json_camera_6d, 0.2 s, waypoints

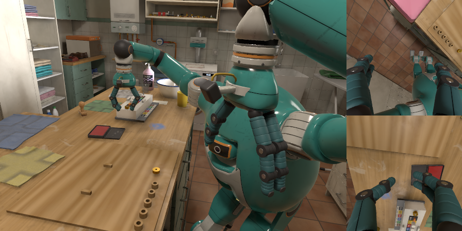R -201 -36 957, -4 93 37, -100 -4 0, 37, tips 0 -28 146, 12 26 146, -12 27 146. L 104 67 372, -5 93 36, -46 -35 82, 126, tips 0 75 145, 12 -74 147, -12 -74 147. Base. Camera 485, 5 -93 -36
{"right": {"position": [-0.201, -0.036, 0.957], "rotation": [-0.014, 0.369, -0.929, -0.999, -0.045, -0.003], "gripper": 0.037, "thumb": [0.000, -0.028, 0.146], "index": [0.012, 0.026, 0.146], "middle": [-0.012, 0.027, 0.146]}, "left": {"position": [0.104, 0.067, 0.372], "rotation": [-0.888, 0.125, -0.442, -0.456, -0.345, 0.820], "gripper": 0.126, "thumb": [0.000, 0.075, 0.145], "index": [0.012, -0.074, 0.147], "middle": [-0.012, -0.074, 0.147]}, "base": [0.000, 0.000, 0.000]}

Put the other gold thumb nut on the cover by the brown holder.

{"right": {"position": [-0.191, -0.021, 0.919], "rotation": [0.304, 0.359, -0.882, -0.952, 0.077, -0.297], "gripper": 0.037, "thumb": [0.000, -0.028, 0.146], "index": [0.012, 0.027, 0.146], "middle": [-0.012, 0.026, 0.146]}, "left": {"position": [0.104, 0.067, 0.372], "rotation": [-0.888, 0.126, -0.442, -0.456, -0.346, 0.820], "gripper": 0.126, "thumb": [0.000, 0.075, 0.145], "index": [0.012, -0.074, 0.147], "middle": [-0.012, -0.074, 0.147]}, "base": [0.000, 0.000, 0.000]}
